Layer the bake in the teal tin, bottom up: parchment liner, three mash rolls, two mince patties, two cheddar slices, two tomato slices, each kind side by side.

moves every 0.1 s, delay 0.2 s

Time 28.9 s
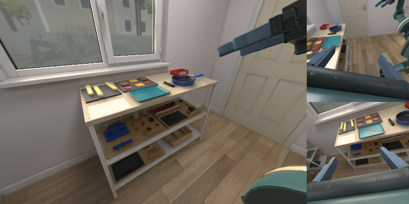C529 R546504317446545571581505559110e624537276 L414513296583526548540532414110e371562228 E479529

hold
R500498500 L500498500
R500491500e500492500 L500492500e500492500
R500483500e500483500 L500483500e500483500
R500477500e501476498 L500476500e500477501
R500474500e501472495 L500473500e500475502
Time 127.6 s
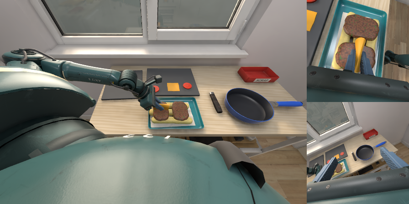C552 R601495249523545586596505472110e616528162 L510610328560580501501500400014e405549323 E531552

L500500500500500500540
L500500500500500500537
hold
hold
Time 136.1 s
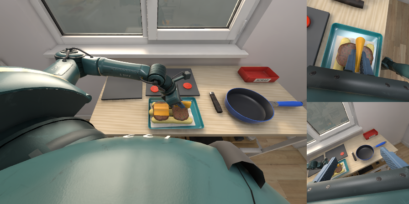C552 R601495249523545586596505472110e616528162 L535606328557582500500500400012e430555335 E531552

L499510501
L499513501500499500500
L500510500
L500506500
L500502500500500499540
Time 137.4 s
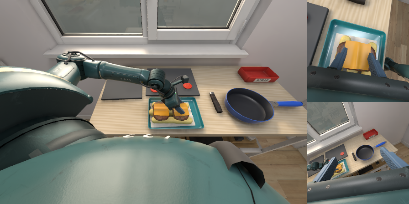C552 R601495249523545586596505472110e616528162 L535611328557582500501500400058e429557334 E531552

hold
hold
hold
L498488503500499500497
L494478509500497500500
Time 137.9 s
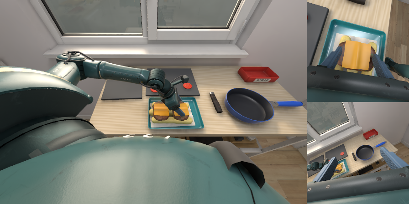C552 R601495249523545586596505472110e616528162 L535611328557582500501500400078e429557334 E531552

L484482522500492501500
L475495535499488501500
L470503542499486501500
L470507543500485501500
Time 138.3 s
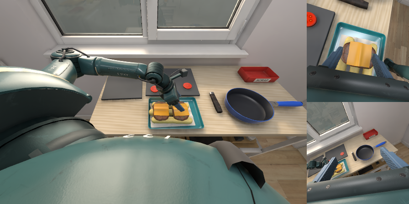C552 R601495249523545586596505472110e616528162 L532605332557582503506500400075e426554334 E531552

L470508543500485501500e482491492
L469507544500485501500
L469507543500485501500
L470510541500485501500
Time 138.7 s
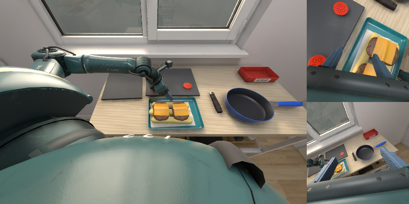C552 R601495249523545586596505472110e616528162 L519607350554583514527499404075e416551330 E531552

L475514535500487501500
L480516528500490501500
L487516518500494500500
L494514509500497500500
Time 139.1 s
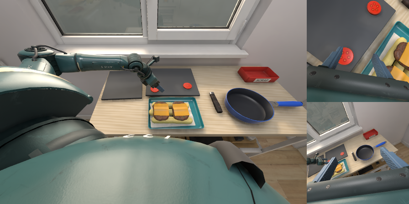C552 R601495249523545586596505472110e616528162 L507611367549584525546499411075e411549328 E531552

L498509502
L500504500
hold
hold
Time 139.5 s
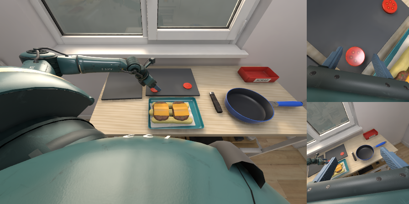C552 R601495249523545586596505472110e616528162 L503617372547584527551499414075e411551327 E531552

L500501500
L500503500
L499505500501499500500
L499505500
L499505500
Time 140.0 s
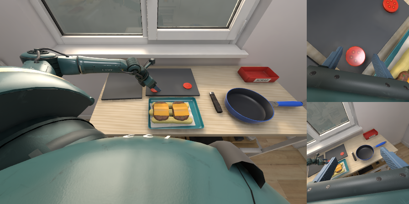C552 R601495249523545586596505472110e616528162 L503618372547584528551500414075e411551327 E531552

L499506500
L500507500
L500506500
L500506500
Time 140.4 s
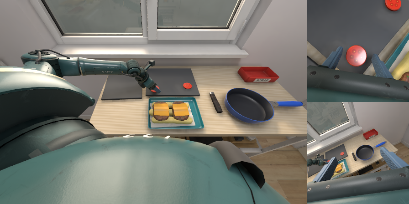C552 R601495249523545586596505472110e616528162 L503620372547583529552500414075e412552327 E531552

L500506501
L500506500
L500500500
hold
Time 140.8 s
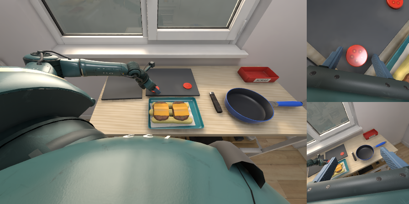C552 R601495249523545586596505472110e616528162 L503622372547583529552501414075e412553327 E531552

hold
hold
hold
hold
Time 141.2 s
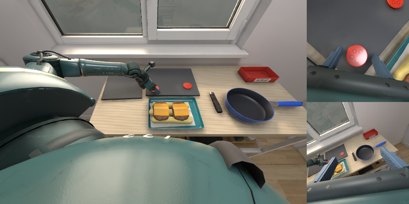C552 R601495249523545586596505472110e616528162 L503621372547583529552501414075e412553327 E531552

L500500500500500500473
L500499500
hold
hold
hold
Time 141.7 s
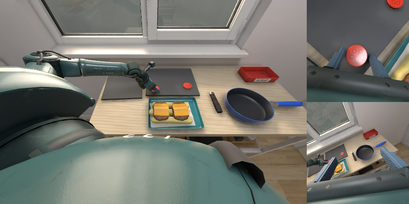C552 R601495249523545586596505472110e616528162 L503621372547584529552501414058e412553327 E531552

hold
L500489498
L501477493500501500500
L502464485500502500500
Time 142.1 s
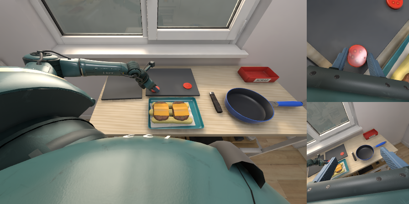C552 R601495249523545586596505472110e616528162 L503621372547584529552500414049e412553327 E531552

L504458475500505500500
L506464462500510500500
L508476450500515501500
L509488443499518501500
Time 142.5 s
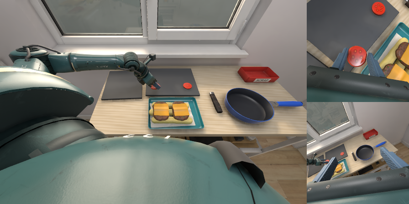C552 R601495249523545586596505472110e616528162 L504606364548583527548501412049e408548326 E531552

L510495442499519500500
L509502443499519500500
L508507448499518500500
L506515465500513500500
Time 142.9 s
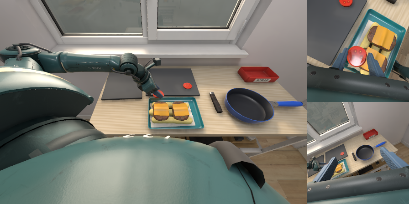C552 R601495249523545586596505472110e616528162 L508601341553584513524500403048e405546324 E531552

L503521482e504505502
L501521494499502499500
L500516499
L500510500
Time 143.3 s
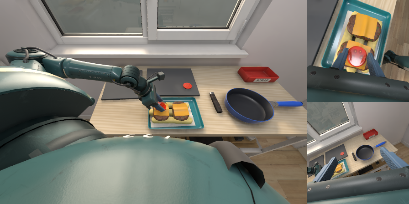C552 R601495249523545586596505472110e616528162 L510608328554584505509500400048e406549324 E531552

L500503500500500500518
L500500500
hold
hold
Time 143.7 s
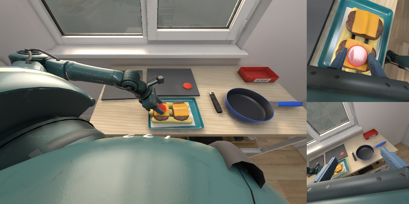C552 R601495249523545586596505472110e616528162 L510611328555584504509500400058e407550324 E531552

hold
hold
L503487503500499500509
L507476509500496500500
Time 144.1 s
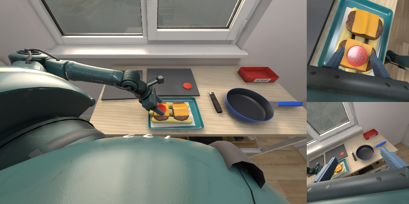C552 R601495249523545586596505472110e616528162 L510611328555584504509500400067e407550324 E531552

L519480521501491500500
L530493534501486500500
L536502541500483499500
L536505542500482499500e539513518
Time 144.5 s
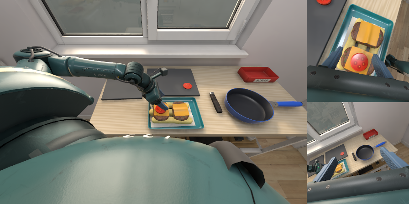C552 R601495249523545586596505472110e617528163 L515605334554583510517500402076e410549326 E531552

L536506542501482499500e541513516
L537506542501482499500e543512514
L536506542501482499500e543511511
L536506542501482499500
